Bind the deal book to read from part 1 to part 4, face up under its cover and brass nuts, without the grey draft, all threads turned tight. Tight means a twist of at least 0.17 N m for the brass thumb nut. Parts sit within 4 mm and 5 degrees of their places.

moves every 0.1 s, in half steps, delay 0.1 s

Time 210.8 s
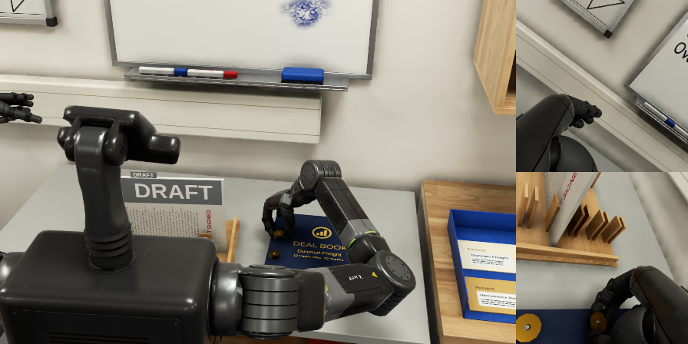C530 R513720559501600499431501572017t514531624i524564625m506563625r490540561l479540554e560691475 L374639565585530543544501410096t515512623i521394624m504394625r487393622l472396602e337694484

R500498500502606499500
R500498500502608499500r500500498l500500499
R500498500502584499500t501505498i499498499m500498499r500501500
R500498500499548498500t500500499i500501500m500501500r500500501l500500501
R500498500499488498500t500499500
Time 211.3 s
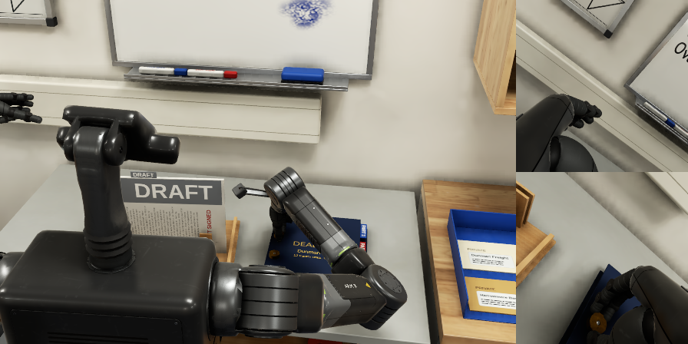C530 R513720559499600500514500599017t514531624i524563625m506562625r491540558l479540552e555697475 L374639565585530543544501410096t515512623i521394624m504394625r487393622l472396602e337694484

R501498498499430498500t501499500i500502500m500502500
R503498497500400500500t501499500i500503500m500503500
R503498497501394502500t500497500i500504500m500504500
R504498499501394502500t500496500i500504500e515470509
R502496499501396502500m500502500r500500502l500500502
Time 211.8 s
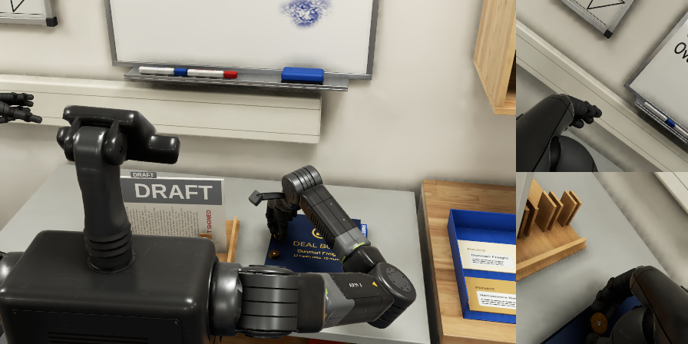C530 R513720559500600499460501591024t514527624i524567625m506566625r491540559l479540553e560694473 L374639565585530543544501410096t515512623i521394624m504394625r487393622l472396602e337694484

R502496499501394502500m500502500r500500503
R499496498501390502500t501499500r500500504
R499498498502388501500t501502500i500497500m500498500r499500505l500499505
R499498498502386501500t501504500i499499500m500498500l500499504
R499496498500398500500t501500500i500501500m500500501
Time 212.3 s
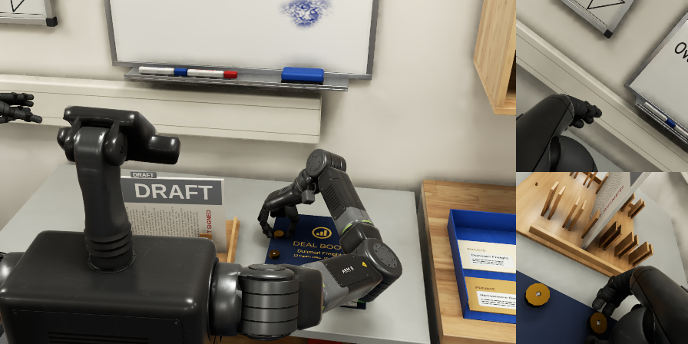C530 R513720559500600500402500518029t515525624i524569625m506569625r490540564l478539556e552687485 L374639566585530543544501410096t515512623i521394624m504394625r487393622l472396602e337694484

R499496498500442500500t500504500i500496500m500496500r500500501
R501496498499484498500i500496500m500495500
R503498495499502498500t500499500m500495500
R501498498500504500500i500496500m500496500
hold
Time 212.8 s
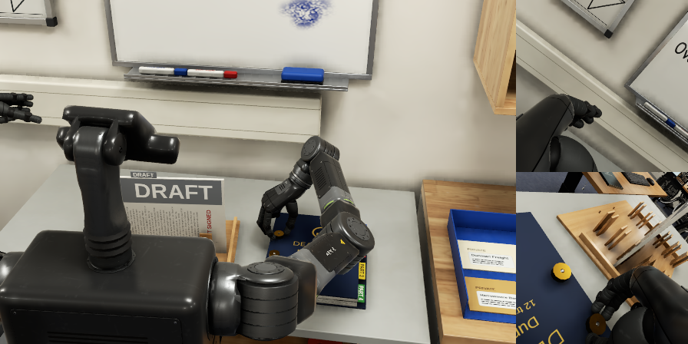C530 R513720559500600500404500473021t515527624i524565625m506563625r490540566l478539559e542680495 L374639565585530542544501410096t515512623i521394624m504394625r487393622l472396602e337694484

Rt500501500i500501500m500499499
Rt500506499i499500500m500498499r500500499
Rt501510498i499498499m500496498r500500497l501501498
Rt501508498i500498499l501501497
Ri500498499m500495498r500500497
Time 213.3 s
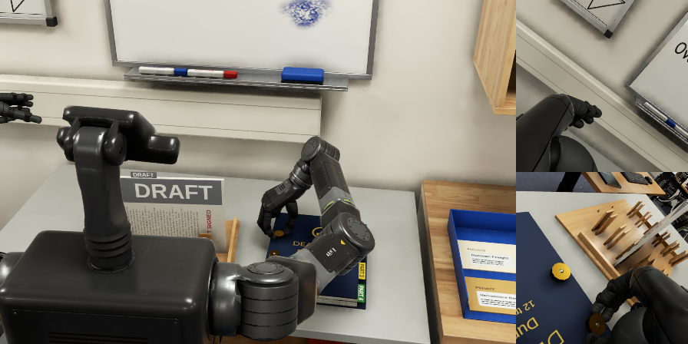C530 R512720560499600500403499474019t515528624i523563625m506562625r490540565l478539559e542680495 L374639565585530543544501410096t515512623i521394624m504394625r487393622l472396602e337694484

R503496497t500507499r500500497l501500498
Rr500500497l500500498
Ri500497500r500500497l500500498
Rr500501497l500500498
Rt500507498r500501497l500501498
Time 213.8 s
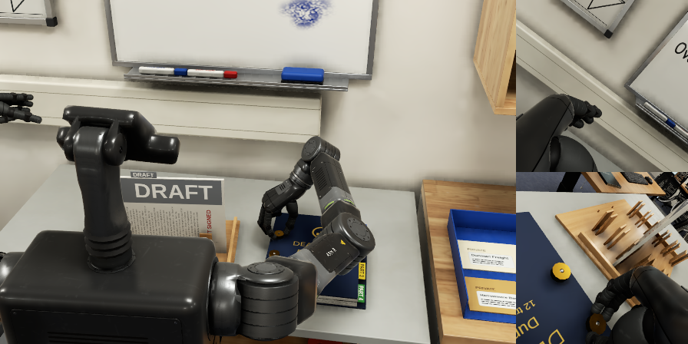C530 R513720560499600500403499474018t515529624i523563625m507562625r490540560l479540555e542680495 L374639565585530543544501410096t515512623i521394624m504394625r487393622l472396602e337694484

Rt501508498m499494498l500501498
Ri499497499r500501498l500501498
hold
Rr500501499l500501499
R501498498r500501499
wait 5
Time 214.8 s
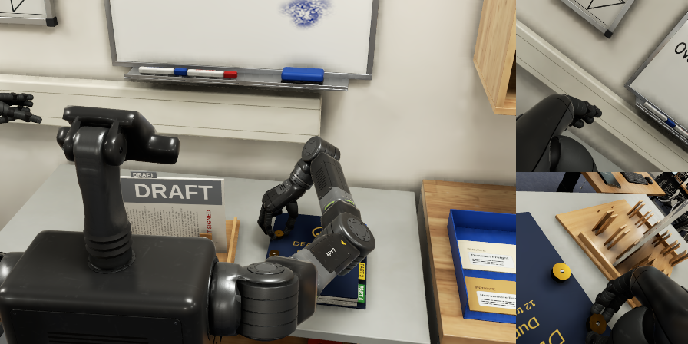C530 R513720560499600500403499474018t515529624i523562625m506562625r490542556l478542551e543680495 L374639565585530543544501410096t515512623i521394624m504394625r487393622l472396602e337694484

hold
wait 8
R501498498502522499500
R501498498500544500500t501514496i499494498m500491496
R503498497500554500500t501522493i499490497m500488495
R503498497500556500500t502523492i499490496m500487494r499501500
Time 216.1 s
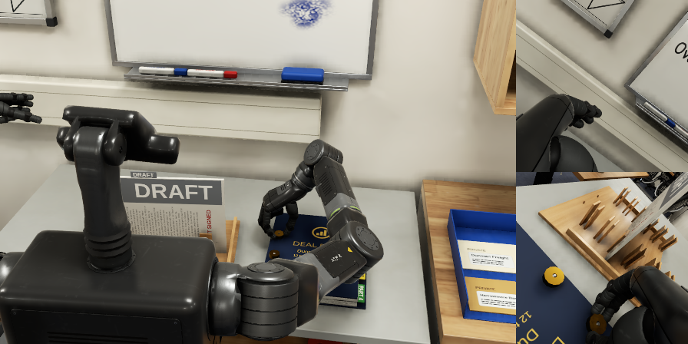C530 R513720559500600500400500494017t515530624i523562625m506562625r490542556l478542551e546683491 L374639565585530542544501410096t515512623i521394624m504394625r487393622l472396602e337694484

R501498498500556500500t502524491i499490496m499486493
R501498498500556500500e539514459
R501496498502556499500
R501496498502556499500t502519494i498492498m500488495
R501496498501556502500t503521492i498491497m501487494
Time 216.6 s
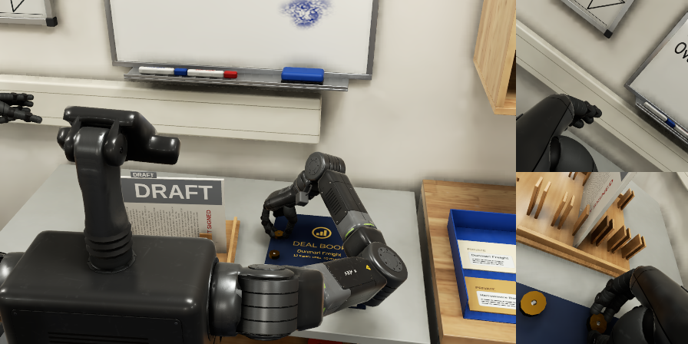C530 R513720559501600500410500544015t514531624i524561624m505561625r489543556l478542551e556688481 L374639565585530542544501410096t515512623i521394624m504394625r487393622l472396602e337694484

R501496498501556502500t504522492i497490496m501487494
R501498498500556500500m500486494
R501498498500558500500
R501496498500556500500
R501496498500552500500
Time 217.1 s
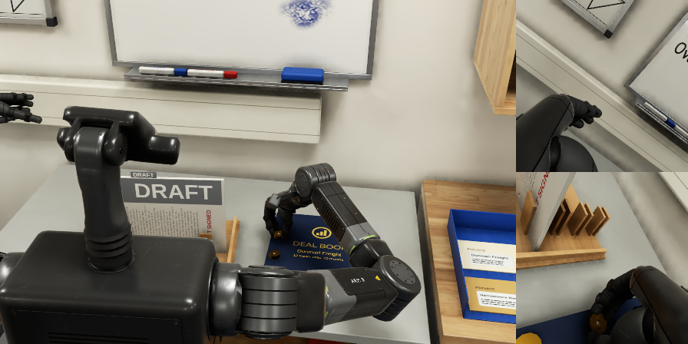C530 R513720559500600500444500583015t513531624i523561624m506562625r489543556l478542551e561691473 L374639565585530543544501410096t515512623i521394624m504394625r487393622l472396602e337694484

R502496499500534500500t506522492
hold
hold
hold
R502496499500514500500
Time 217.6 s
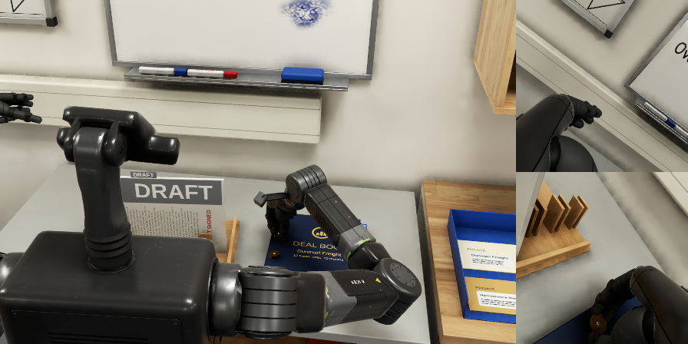C530 R513720559500600500461500592015t513531624i523561624m506561625r489543556l478542551e562692472 L374639565585530543544501410096t515512623i521394624m504394625r487393622l472396602e337694484

R501496498500528500500t507523491
R501496498500534500500
R501496498500534500500
R501496498500532500500
R501496498500532500500
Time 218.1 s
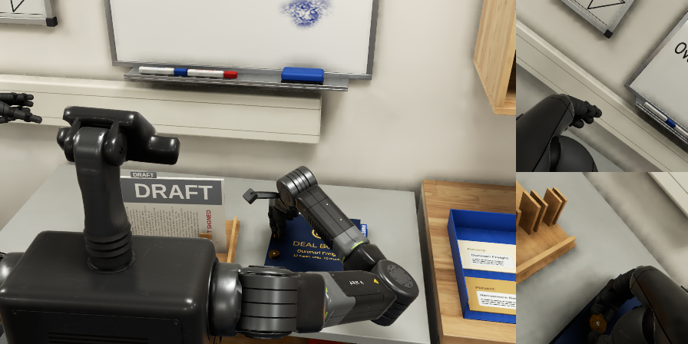C530 R513720559500600500484500599015t513531623i523561624m506561625r489543556l478542551e560693473 L374639565585530543544501410096t515512623i521394624m504394625r487393622l472396602e337694484

R502496499500522500500
Rt509523492m499485493
hold
hold
R503496497500512500500
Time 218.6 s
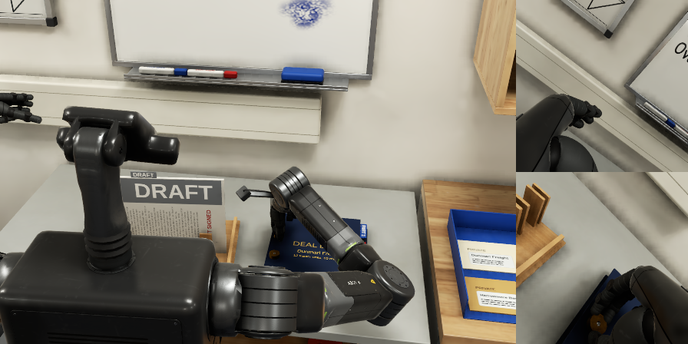C530 R512720559500600500497500600014t513531624i523561624m505561625r489543556l478542551e559694474 L374639565585530543544501410096t515512623i521394624m504394625r487393622l472396602e337694484

R503496497500524500500
R503498497500530500500
R503496497500528500500
R503496497500520500500
hold
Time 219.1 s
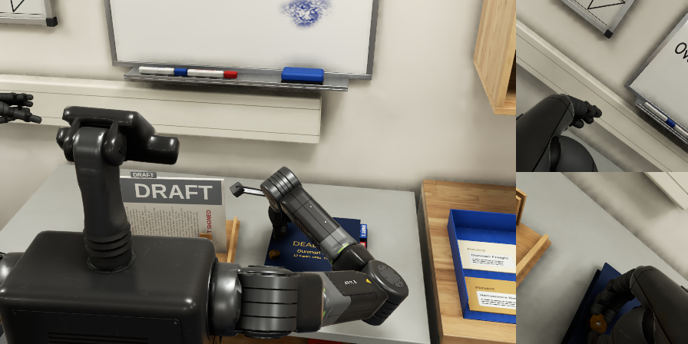C530 R512720559499600500516500599014t513531624i523561624m505561625r489543556l478542551e557695475 L373639565585530543544501410096t515512623i521394624m504394625r487393622l472396602e337694484

hold
R504498499499496498500t507518494i498492498m501490495
R504498499499492498500t502506498i499497499m500496498
R503496497500492500500t500499500i500501500m500501500
R503498497500494500500t500499500i500501500
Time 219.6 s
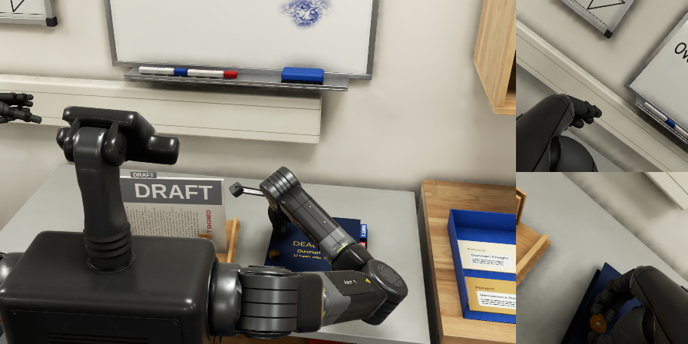C530 R512720559500600500514500599016t513530624i523561625m505561625r489543556l478542551e556695476 L374639565585530543544501410096t515512623i521394624m504394625r487393622l472396602e337694484

R503498497500496500500t500499500i500502500m500501500
R501498498500496500500t500498500i500502500m500502500
R501498498t500494500i500506500m500507500r500499501l500499501
Rt501494500i500508500m501507500r500500503l500500503
Ri500506500m501506500r500499504l500499504
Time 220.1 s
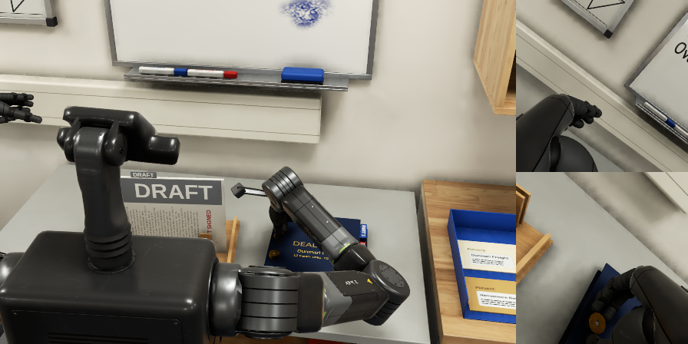C530 R513720559500600500511500599027t513525624i524567625m505567625r490542557l478541552e557695475 L374639565585530543544501410096t515512623i521394624m504394625r487393622l472396602e337694484

Ri500501500l501497504
Rm501501500r501497504l501498505
Rt501500501i500499501r500498504
Rt501499501i500502501m500502500r500498503
Rr500500502l501500502
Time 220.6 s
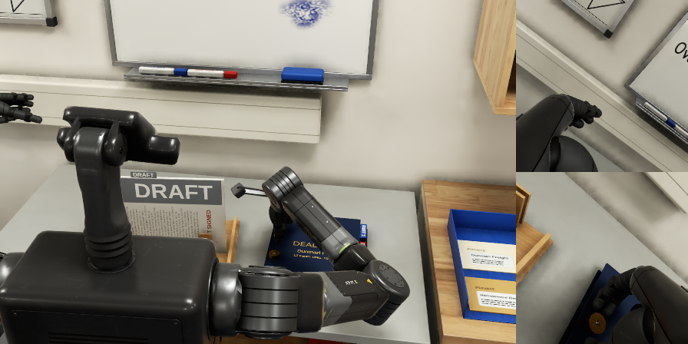C530 R513720559500600500511500599033t515522624i524571625m506571625r490540563l478539558e557695475 L374639565585530543544501410096t515512623i521394624m504394625r487393622l472396602e337694484

Rt500499500i500501500m500501500r500500502
R501496498
R501492498500498500500r500501501
R501476498500496500500
R500462494500490500500
R499464488501476502500
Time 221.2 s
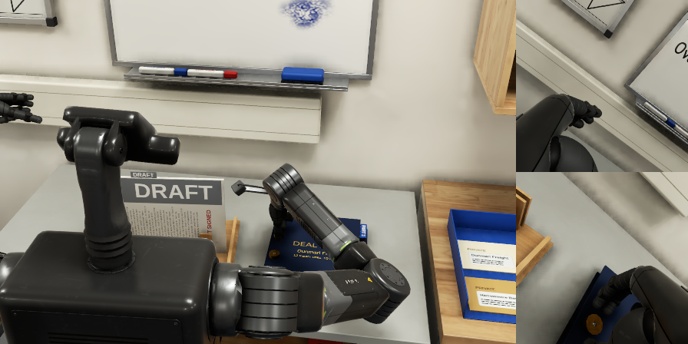C530 R513717559500600500509500600036t515521625i524572626m506572625r490540566l479539560e557694476 L374639565585530543544501410096t515512623i521394624m504394625r487393622l472396602e337694484

R500478484501460502500
R499490480500448500500
R498496478500444500500e525484479
R498498478500440500500
R498498478501440502500
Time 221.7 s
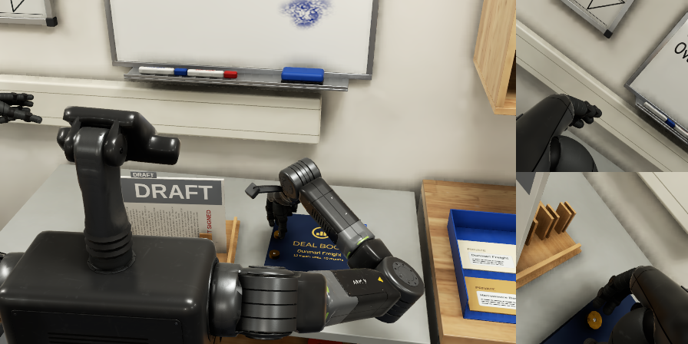C530 R512713555500600500468500595036t515521625i524572626m506572625r490540566l479539560e562690472 L374639565585530543544501410096t515512623i521394624m504394625r487393622l472396602e337694484

R498498478501440502500
R498498478500440500500
R498498478500440500500
R496498476500440500500
R496498476500440500500
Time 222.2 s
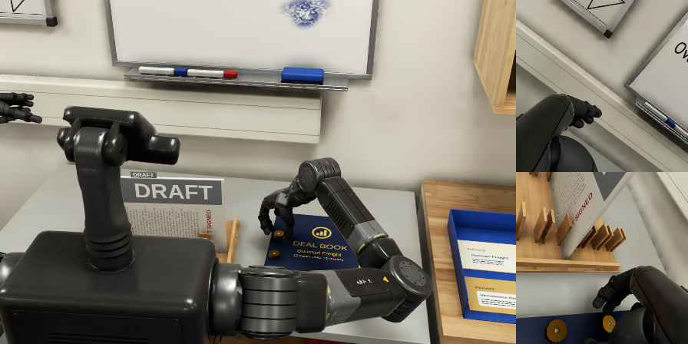C530 R511713549500600500423500564036t515521625i524572626m506572625r490540566l479539560e565688470 L374639565585530543544501410096t515512623i521394624m504394625r487393622l472396602e337694484

R496498476500440500500
R496498478500440500500
R498498478500440500500
R498498478500440500500
R498498478498440501500
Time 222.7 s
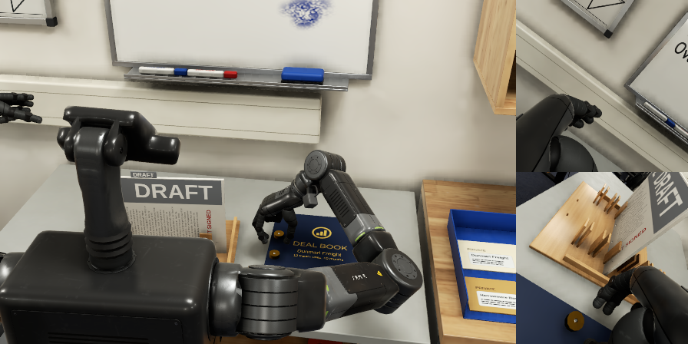C530 R510713544500600500401500514036t515521625i524572626m506572625r490540566l479539560e562687475 L374639565585530543544501410096t515512623i521394624m504394625r487393622l472396602e337694484

R496496478498440501500
R496500478500446500500
R498512484500466500500
R500524494t500503500i500496500m500497500
R501532498i500498500m500499500
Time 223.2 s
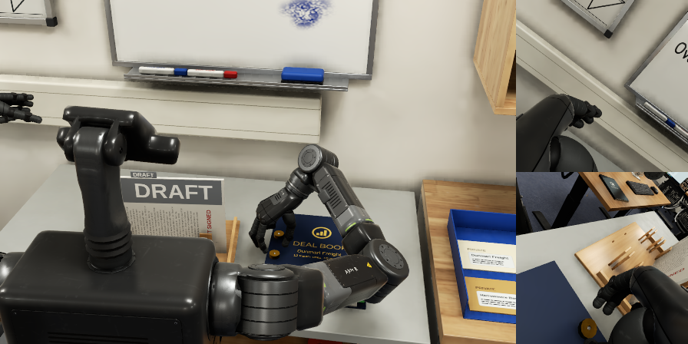C530 R509715539499600500404499471035t515521625i524572626m506572625r490540566l479539560e557687481 L374639565585530543544501410096t515512623i521394624m504394625r487393622l472396602e337694484

R501530498t501508499i500496499m500497499r500500499l500500498
R501518498t500501500i500499500m500499500r500500501l500500499
Rt500504499i500497499m500497499r500500499
Rt499499500i500499500m500499500r500500501l500500501
Rt500502500
Rt500506499i499498500m500498500r500500498l500500498
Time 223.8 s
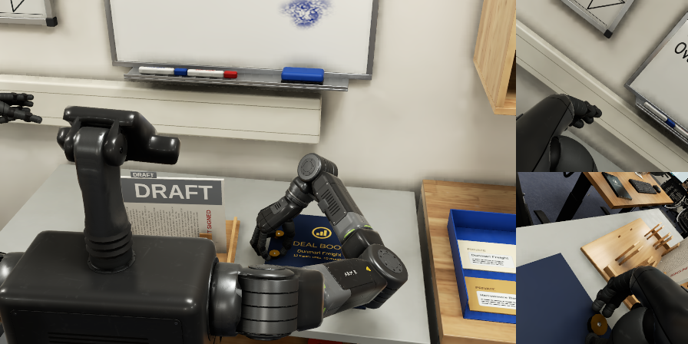C530 R510720539500600500404499471026t515527624i524567625m506568625r490540566l479539560e556689480 L374639565585530543544501410096t515512623i521394624m504394625r487393622l472396602e337694484

Rt501510498i499496499m500496499r500500497l501500497
R500498500502504499500t501509498i499496499m500496499r500500497
Rt501509498i500496499m500497499r500500497l501501497
R498498499500504500500r500500497
Rt500509498m500498500r500500497l500500498
R499498498500502500500i500496500m500498500r500500497l500500498
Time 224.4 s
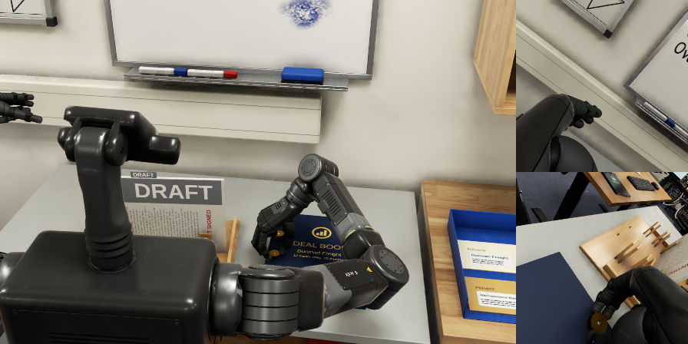C530 R510720540500600500404500474019t515531624i523564624m506565624r490540561l479540555e557689480 L374639565585530543544501410096t515512623i521394624m504394625r487393622l472396602e337694484

Rm500497500l500500498
Rt501510497i499495499m500497499r500501497l500501498
R498498499500502500500t502513496i499494498m500495498
R498498499500516500500t503521493i498490497m500491497l500501499
R499498498500530500500t503525490i498488496m499490496r499501499l500501499
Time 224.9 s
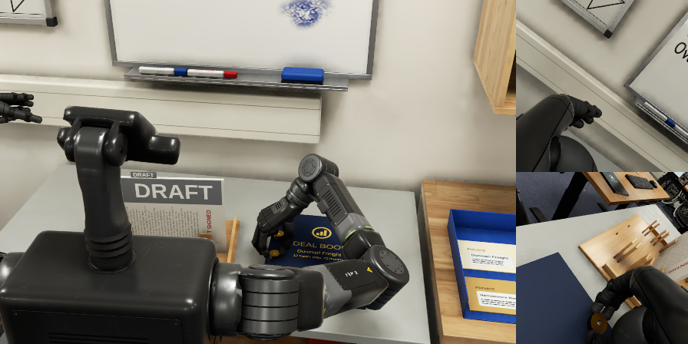C530 R510720540500600500403500475017t515531624i524563625m506564624r490541557l479541552e557689480 L374639565585530543544501410096t515512623i521394624m504394625r487393622l472396602e337694484

R499498498500538500500t503526490
R499498498500540500500t505526490r500502499e523500471
R498496499502540499500
R498498501502538501500t508526490m500490496r500501499
R499498502501524502500
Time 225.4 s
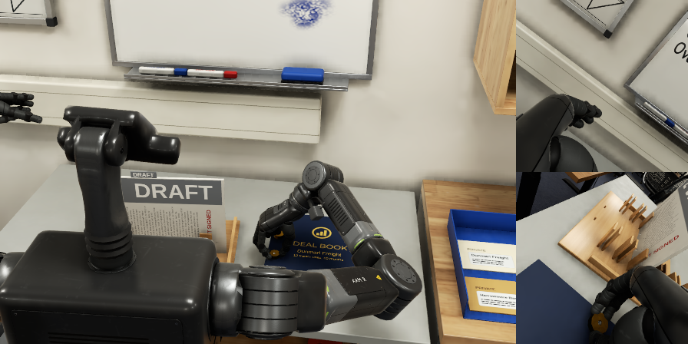C530 R510720539501600500400501507016t512531624i523561624m506564624r490543556l478542551e562690473 L374639565585530543544501410096t515512623i521394624m504394625r487393622l472396602e337694484

R501496502500510500500
hold
hold
hold
R501498502502512499500
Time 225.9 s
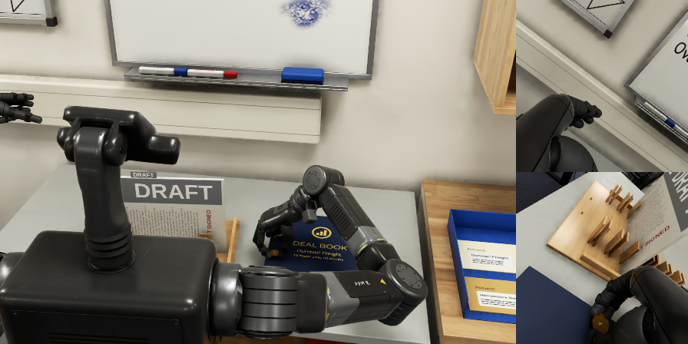C530 R510720539500600500401500517015t514532624i523560624m506564624r490543556l478542551e564690470 L374639565585530543544501410096t515512623i521394624m504394625r487393622l472396602e337694484

R501498502502526499500
R501496502500532500500
R501496502500532500500m500488495
R501498504500534500500
R501498504502532499500
